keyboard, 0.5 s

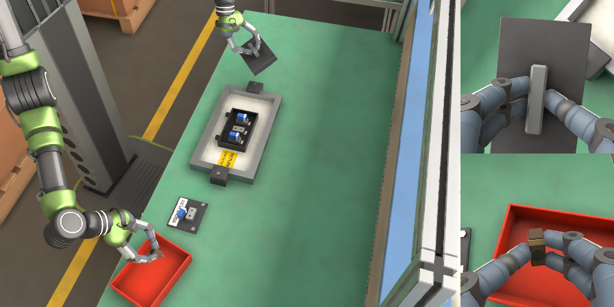R -246 1025 465, 61 77 -20, -31 0 -95, 8, tips 0 -13 144, 12 13 146, -12 13 146. L 28 966 1156, 61 76 -21, -77 52 -37, 8, tips 0 13 145, 12 -13 146, -12 -12 146. Camera 1114, -4 80 60, 100 5 0

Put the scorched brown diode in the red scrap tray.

R> a5 f47 w5 x8 L> x8
